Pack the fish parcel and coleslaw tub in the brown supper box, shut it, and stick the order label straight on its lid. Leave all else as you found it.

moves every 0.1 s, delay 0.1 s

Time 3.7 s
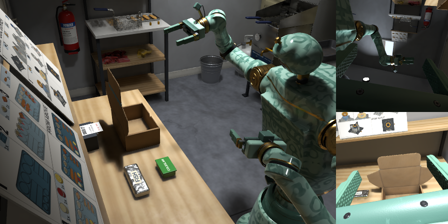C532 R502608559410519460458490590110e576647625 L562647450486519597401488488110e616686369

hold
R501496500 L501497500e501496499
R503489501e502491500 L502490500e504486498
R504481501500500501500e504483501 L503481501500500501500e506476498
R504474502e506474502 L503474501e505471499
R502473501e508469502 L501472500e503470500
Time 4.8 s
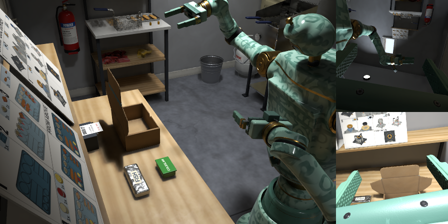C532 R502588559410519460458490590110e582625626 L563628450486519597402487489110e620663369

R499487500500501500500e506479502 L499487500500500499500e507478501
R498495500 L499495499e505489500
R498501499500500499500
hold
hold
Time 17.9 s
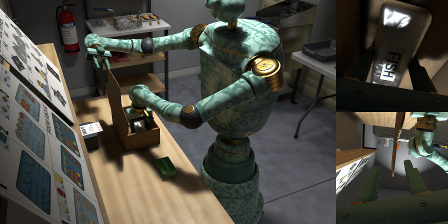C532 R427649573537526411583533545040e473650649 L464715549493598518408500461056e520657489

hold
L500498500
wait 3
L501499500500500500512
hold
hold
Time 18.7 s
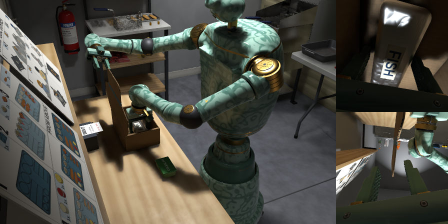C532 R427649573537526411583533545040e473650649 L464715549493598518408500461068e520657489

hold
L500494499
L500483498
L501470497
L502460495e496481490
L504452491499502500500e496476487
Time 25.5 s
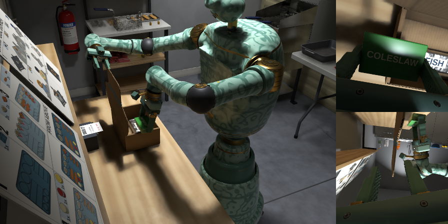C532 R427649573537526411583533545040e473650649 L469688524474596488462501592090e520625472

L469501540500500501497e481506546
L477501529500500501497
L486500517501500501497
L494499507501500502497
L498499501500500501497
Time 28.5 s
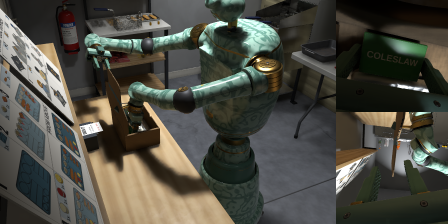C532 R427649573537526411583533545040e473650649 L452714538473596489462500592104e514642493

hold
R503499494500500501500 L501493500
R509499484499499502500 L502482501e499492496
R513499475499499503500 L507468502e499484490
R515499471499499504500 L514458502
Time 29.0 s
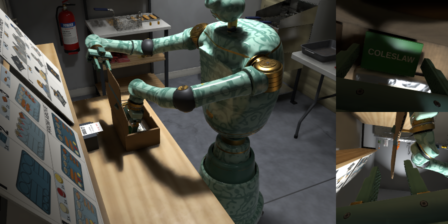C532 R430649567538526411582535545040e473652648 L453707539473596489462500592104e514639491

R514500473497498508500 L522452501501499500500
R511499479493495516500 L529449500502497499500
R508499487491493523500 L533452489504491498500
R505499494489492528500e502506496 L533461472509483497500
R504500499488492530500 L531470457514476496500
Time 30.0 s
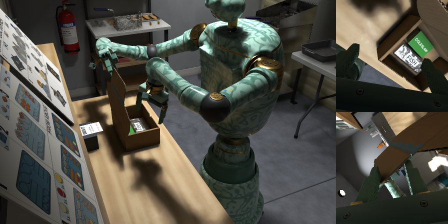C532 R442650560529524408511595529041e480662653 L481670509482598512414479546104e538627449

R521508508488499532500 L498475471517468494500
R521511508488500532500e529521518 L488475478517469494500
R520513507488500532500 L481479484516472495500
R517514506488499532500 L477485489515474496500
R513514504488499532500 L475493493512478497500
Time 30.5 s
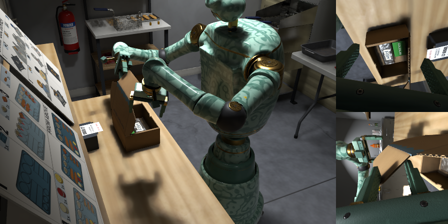C532 R453655565518515403456589505041e495672662 L474659498479593531402482488104e544630444

R509515503487499532500 L476500496510483497500
R506516501487499532500 L478506499507487498500
R503516500488500532500 L479509502505490499500
R501515500488500532500 L483513504504492500500
R499515499488500532500 L488516506
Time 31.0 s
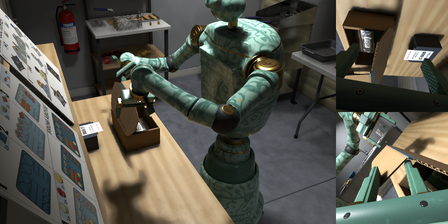C532 R456661566514499401414549487041e506682660 L463662498475589538407489464104e540634448

R498512499490500526500 L492518507501498500500
R496507498494500515500 L493518508e495514507
R494499497500500499500 L495518508
R492492497508500482500e488492501 L496517508
R491488497512500472500 L497512506
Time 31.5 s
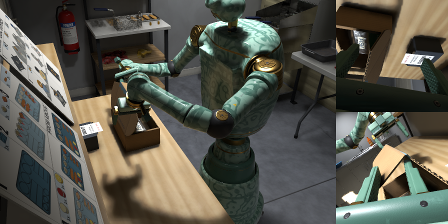C532 R453662565514495401408536485040e505684657 L459672502475589538408490462104e538641451

R490486497513501468500 L499505502
R490486497512501467500 L500501501
R490487497512501468500
R490489498511501468500
R490489498511502468500
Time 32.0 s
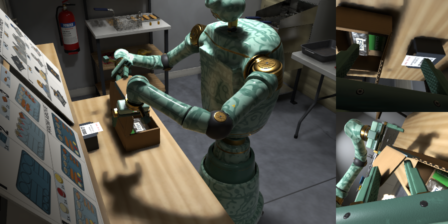C532 R448656563516509402444583499040e494674659 L459673503474589538408490462104e537642452

R491490500510502467500
R491492502509503467500
R490494509508503470500
R487495520506503476500
R487497526505499489500e494487505
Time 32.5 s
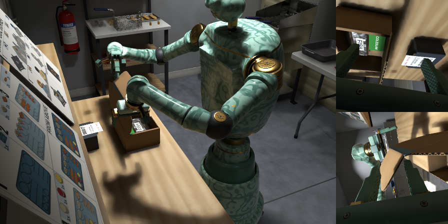C532 R442652566519517403496599516040e488666660 L459673503474589538408490462104e537642452

R489500524505491507500
R491502518506484521500
R493503512506481527500
R494504508506481528500
R495504506506481528500
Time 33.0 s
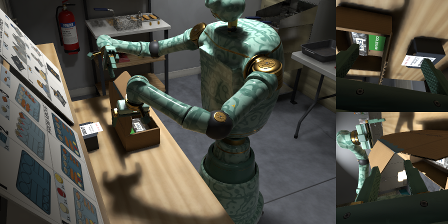C532 R437654575535535413460589520040e480655657 L459673503474589538408490462104e537642452

R494504506506481528500
R494504505506480528500
R494504505506480528500
R495504506506481528500
R496504506506481528500
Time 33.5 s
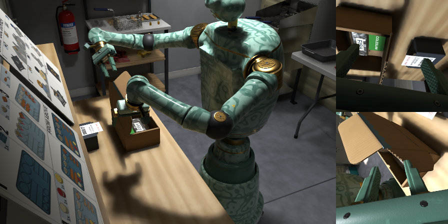C532 R434657578537562431417555505040e473644653 L459673503474589538408490462104e537642452

R496504506506481528500
R495505505506481528500
R494505505506481528500
R494507504506481527500
R495509503506482526500
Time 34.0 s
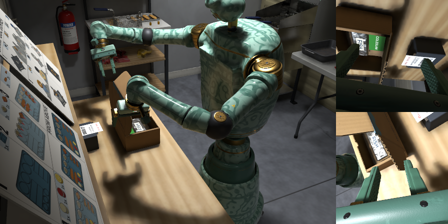C532 R431660580521583449404509475040e472637654 L459673503474589538408490462104e537641452

R496515500505486521500
R498521495503492513500
R500525492501496505500
R501524492
R502517495500500500500
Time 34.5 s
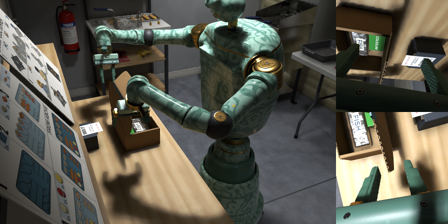C532 R430671578510589454409490461040e473640655 L459673503474589538408490462104e537642452

R502507498
hold
R500499500
hold
R502500499500500502468 L502500500499500502460
R505501498498500505500 L506501501498500505460
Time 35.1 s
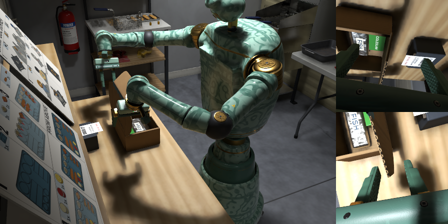C532 R430673577509589454408489461040e473642655 L459673503474589538408489462104e538642452

R506502498498500505500 L507501501498500505460
L505500501499500503460
R503500500499504501500 L503500501501496501460
R506500502498511500500 L505500502502489501483
R510501503497520499500e513510516 L509500505503480501500
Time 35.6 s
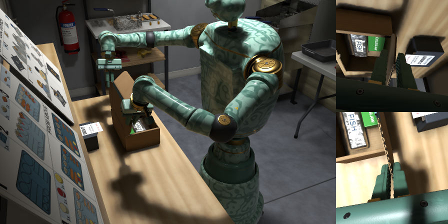C532 R432674577502588452408483466007e476643659 L461674503467588536411484458006e541644449

R514501503496528498500e517512519 L512501509504472502500
R516502501495532498500 L512502511505467502500
R517502499495534498500 L511502513505466503500
R517502496495534498500 L510501514506466503500
R516502494495535498497 L508501516506465502500e488494506
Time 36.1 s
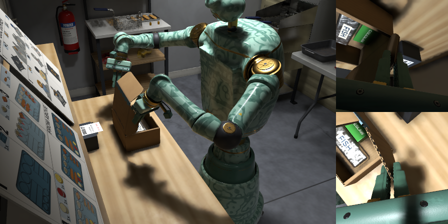C532 R439675577478584450403486519007e484648668 L467675508449584519445486417007e545651449

R515502493495535498500 L506501517506465502500e480480508
R513502492495534499500 L504502516505466502500e475470512
R511501492495529498505 L502502514504471501500e475466514
R508501493496521498500 L501501510503479501500e479469513
R505501495498513499500 L501500506502487501500e487479509
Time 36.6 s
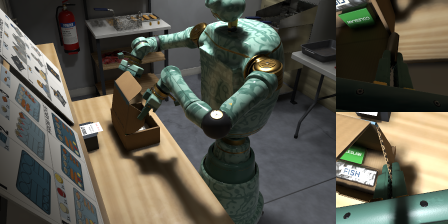C532 R446675574455581462429493570006e482653663 L469675516442581495500493400007e533637455

hold
hold
R501500499
hold
hold
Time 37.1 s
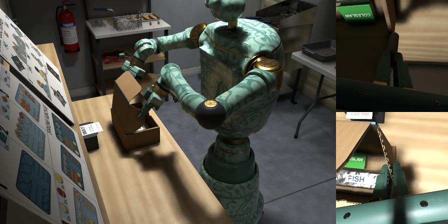C532 R447676573453581465434495575006e481653662 L469676517441581491508495400007e532634456

hold
R498496505501492499540 L501495499499507498540e504489494
R496491510502483498540 L503489496499516497540e511484486
R496480518503477498540 L509478490500521496540
R495472522502477497519 L513471484503520496513
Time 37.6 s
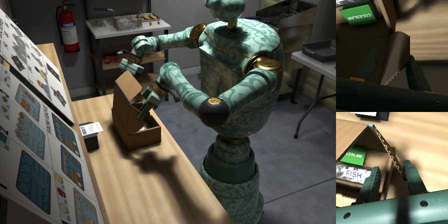C532 R446672577462583459420494560048e484649667 L471671515444583501488494401055e537630450

R489470519496491489500 L505471479512505494500
R481475513492508479500 L495477477521489490500
R476480508490519474500 L488482477525480488500
R476483505490523473500 L487485479526478488500
R480487504490523473500 L489489483526477488500
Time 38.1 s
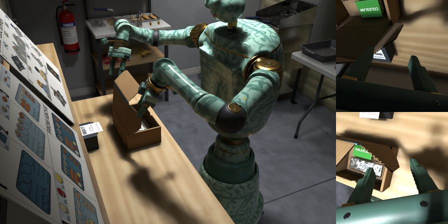C532 R436660583487586450432529567058e481644665 L469659504455586524506530405058e546631443

R483493502491523474500 L489494486526477488500
R485499499491523474500 L488499490525477489500
R486503497491523474500 L488503492525477489500
R487505496491523474500 L488505494526478489500
R488506495491523474500 L488506495526478489500
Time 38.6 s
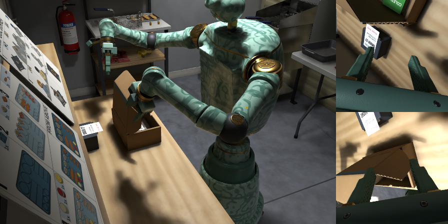C532 R427659583505578438487562578058e476647658 L462659498458578546550562440058e547641444

R491508494491523474500 L489507497525478489500
R493509493491523474500e502520488 L491509500525477489500
R499512491490523474500 L494513507525477489500
R506516488491522473500 L497515513526479488500
R514519487494518471500 L501517520526483484500
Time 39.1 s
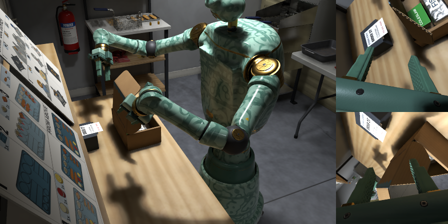C532 R425665578512562423549564559058e478658653 L458665500451562561577563497058e551655447

R520519486497513469500 L504518524525488481500
R524516484500506471500 L504515528521495480500
R525511482501500475500 L503511530516500482500
R522506478502496484500 L499506531509503488500
R520504476501495493500 L497504531503505495500
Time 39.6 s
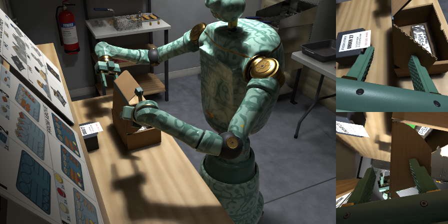C532 R437672569532553421578533553058e480665647 L459672514463553576592532522059e547664455

R522503480500495500500 L502503528499505502500
R525505488498495505500 L510505526498505506500
R527508496496494508500e515517507 L516509523497505508500
R526514501496494508500 L519513518497505508500
R522519503498496505500 L518518512498504505500
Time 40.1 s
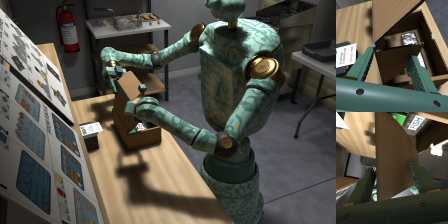C532 R449676565535553422570541559058e485672648 L464676527466553578591541511059e547668458

R518523505500499501500 L516521507
R512523507502503496500 L513523503502497496500
R507523508504506491500 L509522499504493491500
R502521508506507489500 L506519496504492489500
R498517507506507489500 L503514495504493489500
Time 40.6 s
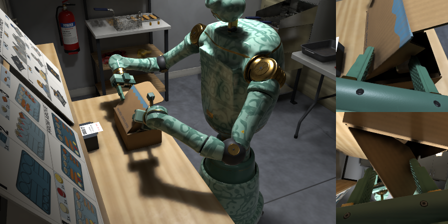C532 R454686568535552422576533556058e492676653 L470687528466553578593533518059e554674458

R497511505504505493500 L501508496502496493500
R498506503 L499503498501498497500
R499504501502501499500
hold
hold
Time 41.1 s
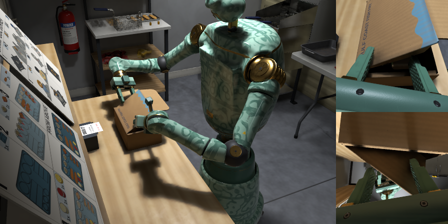C532 R454688569535552422580527554058e492677653 L470689527466553578594527523059e555675458

hold
R497493501 L498490498
R493483503 L497481495
R490478512 L500477486
R486479520 L507479478499500499500
R478482519506502499500e484480501 L514475474496499498500
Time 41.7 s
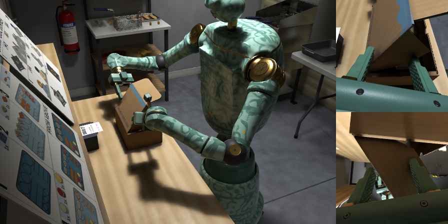C532 R451682572535553423580526554058e489672655 L470682523466553578594526523058e555671454

R469486510512503498500 L517469478492496496500
R460491491520505497500 L519461489486493493500
R458497474525507496500 L520455504480491490500e477457489
R467502460528508496500 L514459521478490489500
R480507452529508497500 L505469536479490489500
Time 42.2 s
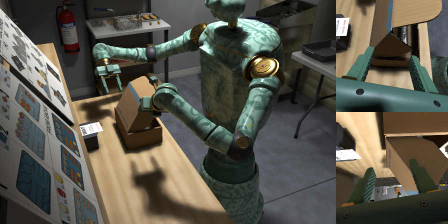C532 R433678568533573440585505553058e471655638 L479663517466573559594521528058e548652447

R497511448527507498500 L496483548482492491500
R511514449524506498500 L489494553485493493500
R518519454518505498500 L487500555488494494500
R517521461513504499500 L487501552489495495500
R514521472508502500500 L490501542492496496500
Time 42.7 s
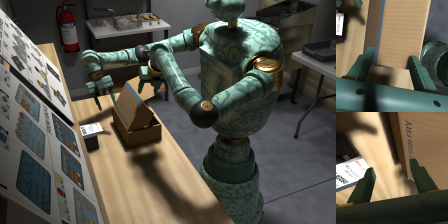C532 R435685543532590471590481540058e466648610 L475658543472591531592516535058e521633470

R510517481504501501500 L494500529495497498500
R506510490 L498499514498499499500
L499499505499500500500
R501500499500500500500
hold
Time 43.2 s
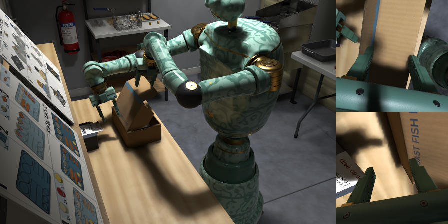C532 R438691536531592476590480538058e468650605 L472658553475594523591515537058e517629479

hold
hold
hold
R500499501500500500460 L501500500500500500522
hold
hold
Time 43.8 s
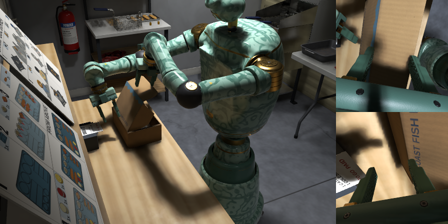C532 R438691536531592476590479538022e468650605 L472658553475594523591515537058e517629479

hold
hold
hold
hold
hold
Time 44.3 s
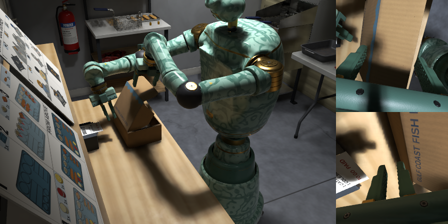C532 R438691536531592476590479538018e468650605 L472658553475594523591515537081e517630479

R502504502500499500500 L495498500
R503511506500497500500 L485495501500498500500
R503518509500497500500 L479495503500497500500
R504522508500498500500 L481499504500496501500
R505521505500498500500 L489504504
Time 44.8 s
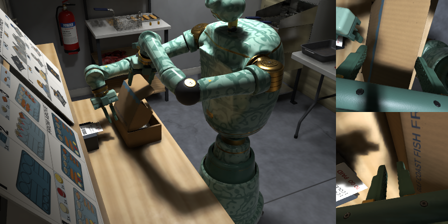C532 R439698539532592477589479541018e469653607 L465657554474594522590515541081e515628483

R506517503 L499510503
R504510502 L505513503
L507514503
R501501501 L507515503500500500500
L506515503
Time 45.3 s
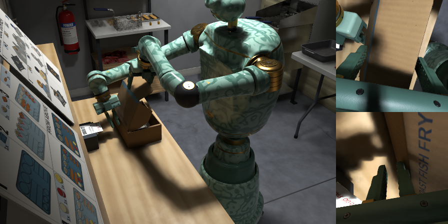C532 R441703540532592477588479542017e470656608 L466663555473594522590516542081e516632483

L505515503
L504515502
L504516501
L504516501
L503516501
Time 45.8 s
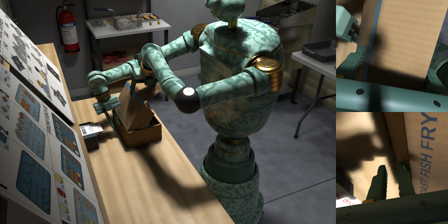C532 R441703540532592477588479542017e470656608 L469671557473594522590516541083e516638482

L502518500
L499521499
L497524498
L494526497
L491528495
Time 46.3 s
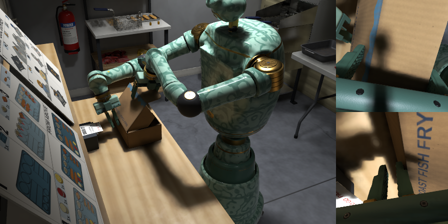C532 R440703539531592477589481542014e470656608 L470676557469593521589521541090e517641482

L488529493
L486529492
L488529493503499490500
L493528496504499488500
L500527499504500487500
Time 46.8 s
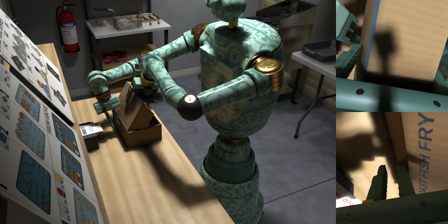C532 R441703540532592477589480542017e470656608 L463682554464591519588526541096e518644482

L506527502505500485500
L511526504505499484500
L513528505505499483500
L512529504
hold
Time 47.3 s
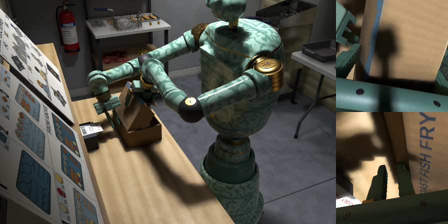C532 R441703540532592477589480542017e470656608 L464685555464591520588526540102e519646482

hold
hold
L507512502505499484508
L507501502505499485500
L503486501504499489500
R500498500 L505474502502499493500
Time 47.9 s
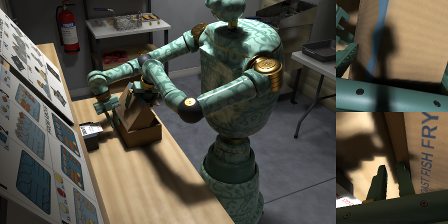C532 R440703540532592477588479542018e470656609 L465685555470593521589520541110e518645482

R499489499 L508467504501500497500
R495480500499500500500 L510466505
R489473509496499501500 L510463504
R484468522493498501500 L510462504
R482465534489497501500 L508466504
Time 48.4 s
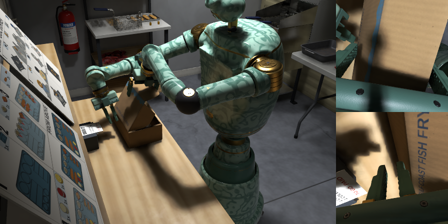C532 R437694542532591474588481543018e467651613 L469667557473594522590516541110e516633483

R482464541485496502500 L505473503
R485468547481495503500 L502484502
R490472550478494504500
R496476552475493504500
R502479550474492504500
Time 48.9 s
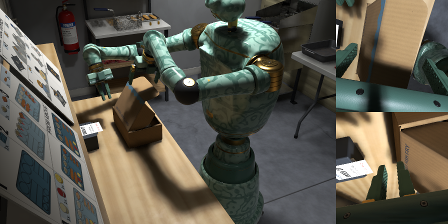C532 R429677565531580449584502554018e470651639 L471657558474594522590516541110e515628483

R514484543474492504500
R525489534476493503500
R527493524481494502500
R523495516486495502500e521514522
R514498507
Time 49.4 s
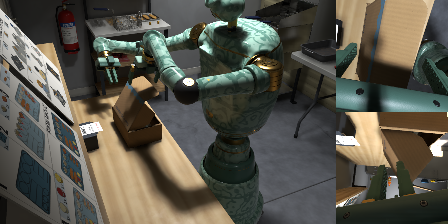C532 R438671584535556425576530558018e482658660 L471657558474594522590516541110e515628483

R506500502
hold
hold
L501499500
hold
R496502496503501499500 L501500499500500500470
